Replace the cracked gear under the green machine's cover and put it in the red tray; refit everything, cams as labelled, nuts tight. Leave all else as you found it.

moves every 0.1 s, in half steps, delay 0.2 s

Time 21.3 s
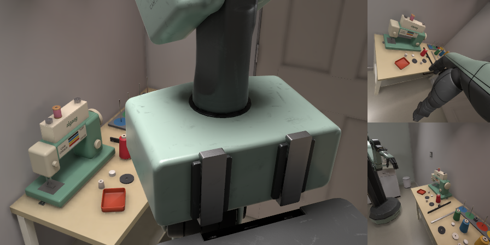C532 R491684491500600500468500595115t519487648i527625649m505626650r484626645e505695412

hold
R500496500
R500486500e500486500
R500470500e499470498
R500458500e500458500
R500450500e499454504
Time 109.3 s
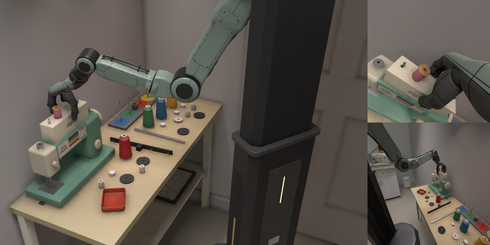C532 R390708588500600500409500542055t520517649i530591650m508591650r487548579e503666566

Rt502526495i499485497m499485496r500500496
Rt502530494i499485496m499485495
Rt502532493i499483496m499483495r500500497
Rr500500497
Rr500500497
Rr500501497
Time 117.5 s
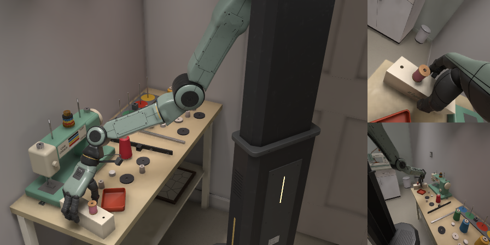C532 R414761519500600500442500418076t519508649i531604650m508604650r487548580e505667555

R500436500i500506500
R500444500
R498466501
R500490500
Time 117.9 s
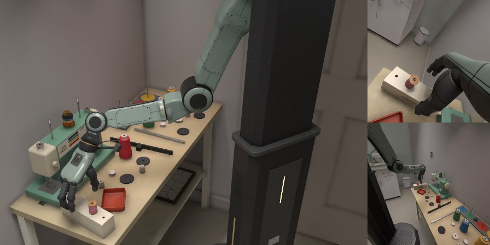C532 R414746519499600500442500418099t519497649i531615650m508615650r487548580e511669555

hold
R500500500
hold
Rt500499500i498501500m500494499
Rt501497500i495505500m498472491
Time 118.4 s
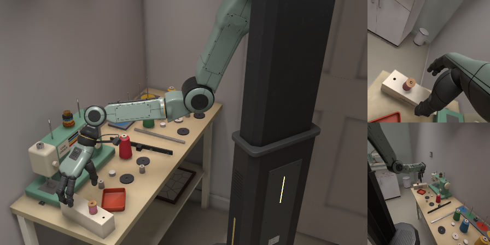C532 R414742519500600500442500418100t519496649i531616650m508615650r487548580e512670555

Rt501493499i492507499m498446467
Rt501492499i492507498m500447449
Rt500494499i494504498m502468452
Rm501490476
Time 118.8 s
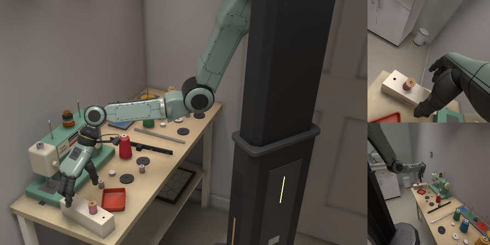C532 R414742519500600500442500418087t520491648i525622650m506572630r487548580e512670556

Ri498501500m500497492
Rm500499495
R500496500t500505501i500493502
R501464502t500509501i500488502
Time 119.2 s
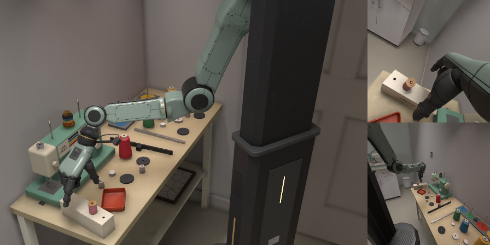C532 R414742519500600500442500418083t520487647i520626648m507552594r487548580e512670556

R500426506t500511501i500489501
R499416517500518500500t500511500i500491500
R498428528500542500500t500511500i500492500
R498438536499554498500t500511500i500490500
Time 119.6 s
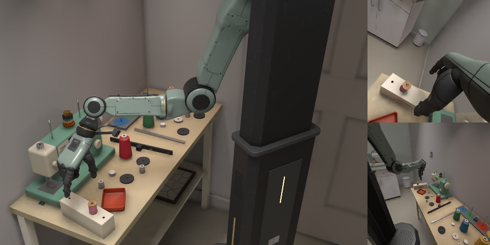C532 R414731520499600500441499419067t520497649i520613650m508552590r487548580e513670556

R496442541499558498500t500510499i500489496
R494444543502560499500t500510493i500489490
R494444543502560499500t501512485i501490485
R496444543502560499500t502510482i502491484
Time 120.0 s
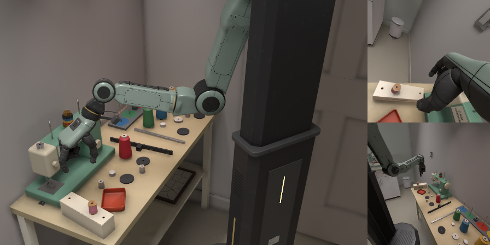C532 R413718528500600499414500450047t520510648i520600648m508552590r487548580e521673557

R494444543502560499500t501506487i502491490
R494446543502558499500t501505493i501497495
R494446543502560499500t500506498i500497499
R491450547502560499500t500504499i500498500
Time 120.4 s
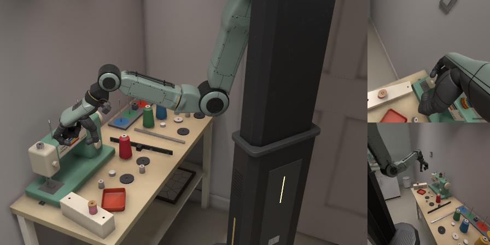C532 R412705538500600499400500493029t522522630i522587631m508552590r487548580e524673556

R488456550502560499500t500501500
R484464557502560499500t501500500
R476472566502558499500i500499500
R470482574502556499500t501504499i501495499m500500498r500500498
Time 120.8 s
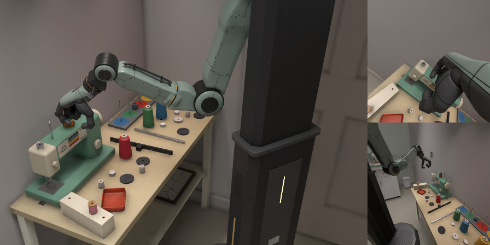C532 R410695549500600499408500538023t522526629i522585630m508552590r487548580e519672555

R467492577502554499500t500502500i500499500m501500500r500500501
R465498577502554499500i500501500r500500501
R465500577502552499500m500500501r500500501
R465498577502552499500
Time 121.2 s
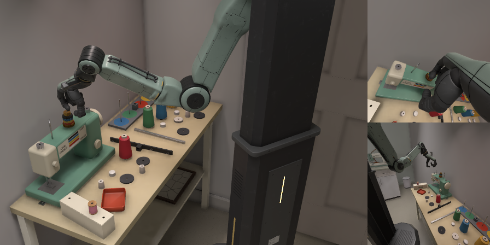C532 R404692565500600499432501573020t523529629i523582630m508552589r487548579e508668555

R464498575502552499500
R464502575502552499500
R469508570502548501500
R480522546502532501500
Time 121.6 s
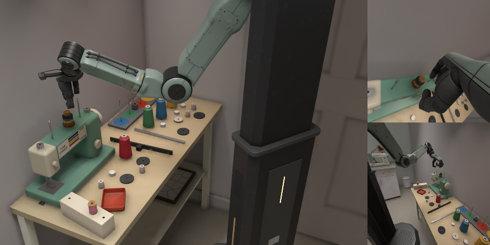C532 R396692582500600499466501594021t523529629i523585630m508552589r487548580e494661557

R493540519
R499548502
R502548499
R502532499
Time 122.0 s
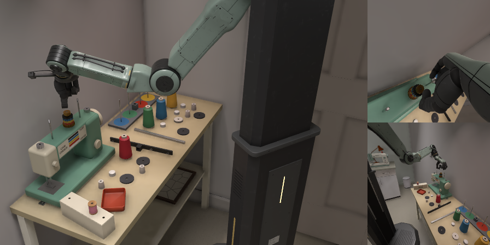C532 R392699590500600500485500599021t523529629i523585630m508552590r487548580e486656560

R500512500
hold
hold
R501510498
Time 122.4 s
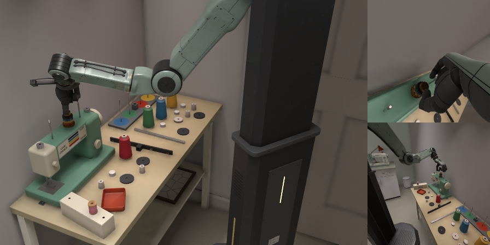C532 R392704590500600500484500599021t523529629i523585630m508552589r487548580e487657560

R501522498
R502528499
R500526500
R500514500
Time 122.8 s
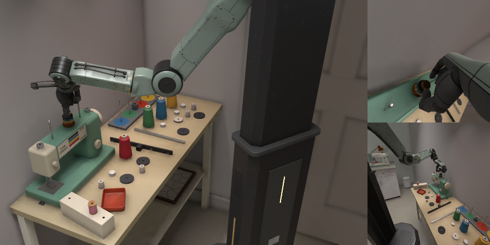C532 R392707590500600500484500599021t523529629i523585630m508552589r487548580e487657559

hold
hold
hold
hold
R498500501498502501500t499502500i500498500
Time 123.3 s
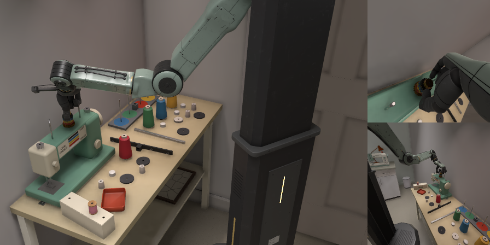C532 R392710590500600500484500599021t523529629i523585630m508552590r487548580e487657559

Rt500505500i501495500
R500500500t500509500i501492500
Rt500510500i501490500
Rt500500499i500498499
Rt501507495i501492495m500500497r500500497
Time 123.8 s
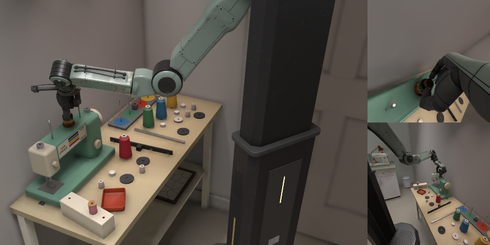C532 R392710590500600500485500599014t522533629i523580630m508552589r487548580e487657560

Rt502517491i503483490m500500496r500500496
Rt503523488i505479487
R500498500500496500500i504480489m500500496r500500496
R498496501500480500500t503524488i505477488m500500496
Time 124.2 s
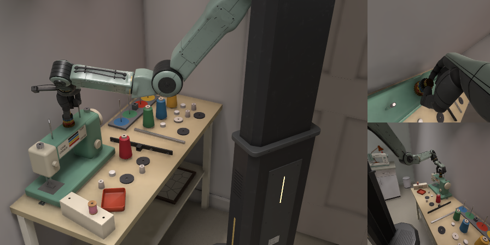C532 R392710590500600500485500599009t523536627i524576629m508552587r487549577e487657560

R497496503500462500500t503524489m500500496r500500497
R497496503501454502500m500500496r500501497
R496496501501452502500m500500496r500501497
R496498501500452500500t504522488i505479488r500501497
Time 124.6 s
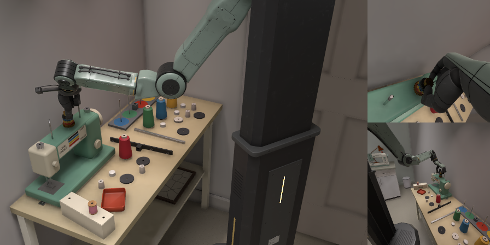C532 R392710590500600500470500596007t522538627i524575629m508552582r487549573e491660560

R496498501500452500500t504518491i504482491m500500497r500501497
R496498501500452500500t504520490i504481490m500501497r500501497
R496498499500456500500t504523488i505478488
R495498497498472501500t505524487i502477486m500501498r500502498
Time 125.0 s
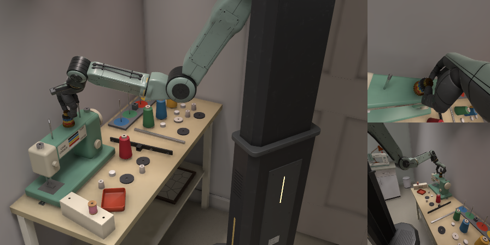C532 R392710591500600500438500578007t522538628i524575629m508552578r487550570e499664563

Rt505525487i502476486
hold
R497498497t505525487
Rt504519491i502482491
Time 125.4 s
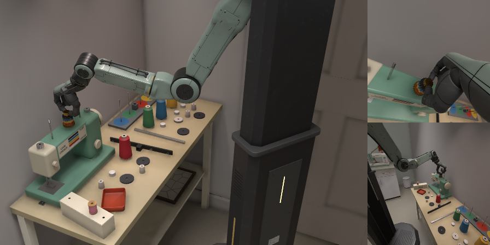C532 R392710591500600500423500563007t521538628i524575630m508554575r487552567e503666565

Rt502507497i500493497
Rt501500500i499500500
Rt501499500i501500500
R499500498i501501500
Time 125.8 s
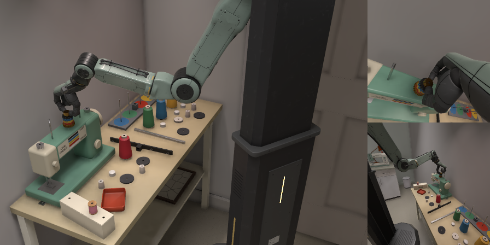C532 R392710591500600500423500563007t520538628i524575630m508554575r487552567e503666565

Rt501499499
Rt501497501i500502499
Rt502494501i499505499m500499504r500498504
R500500500t502493501i498506499m500499507r500498506
Rt502495499i499504500r500499506
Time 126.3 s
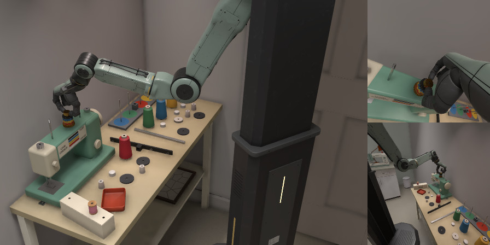C532 R392710591500600500423500563012t520534629i524578630m508554575r487552567e503666565

R501500502502498499500t501500499i499501501m500500507r500499507
R500500500509486495500m500500507r500499506
R499500496516474489500m500500507r500498505
R497498497519468488500r500499503
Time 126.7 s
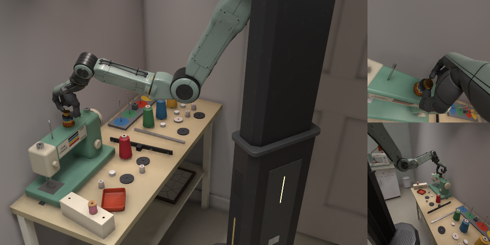C532 R392710591501600501421500562019t522529629i523583630m508552584r487550575e502666565

R497498497517470489500
R499500498510482493500r500500501
hold
R502500499
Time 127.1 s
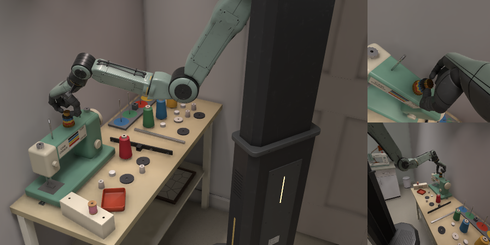C532 R391710591507599515410500543018t522531628i523582631m508552589r487549579e501665564

hold
R498500499
R488500502
R479500506
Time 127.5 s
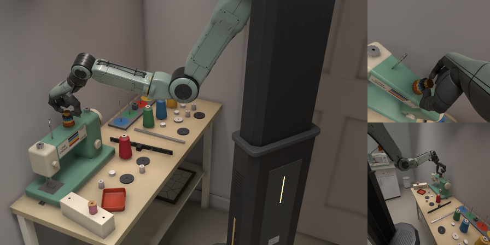C532 R391710591508598516409500542018t522531628i523582631m508552589r487549579e501665564

R487500512
R495498518
R495500525
R492500529t498503499
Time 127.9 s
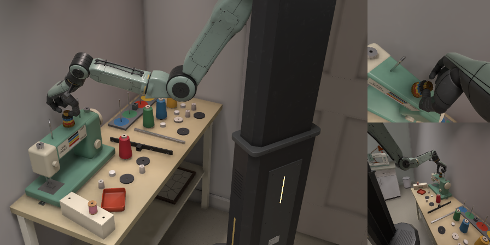C532 R390710592508598516409500542020t523528630i523582631m508552589r487549579e499664564

R501500523t498504498
R512498511
R529500493t500504498
R538498480t500501500
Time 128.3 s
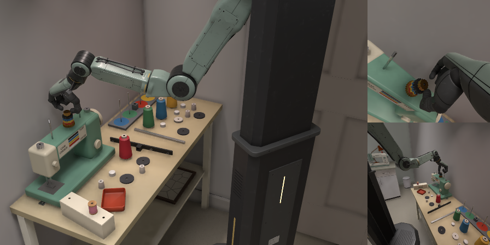C532 R390710596507599516409500542018t521530629i523582631m508552589r487549579e499664566

R528498475t501499501
R510500478
R495502483
R486502481
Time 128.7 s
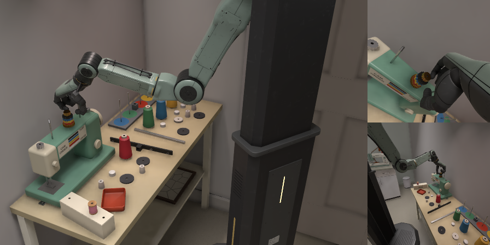C532 R396709593507598516409500542018t522532629i522584631m508552589r487549579e505667564

R487502477i501496499
R492502473i501495498
R500502473500498500500i501494498
R505502475i501493498
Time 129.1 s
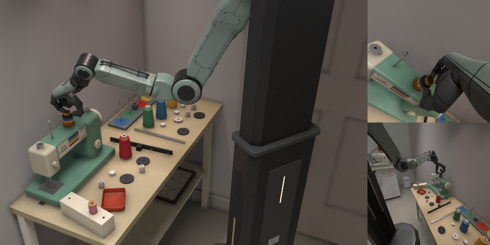C532 R394709590507599515410500543020t522531629i522586632m508553589r487549579e504666563

R497502484i502491497
R488502493i502490497
R473500508i501494498
R464500519i499502501
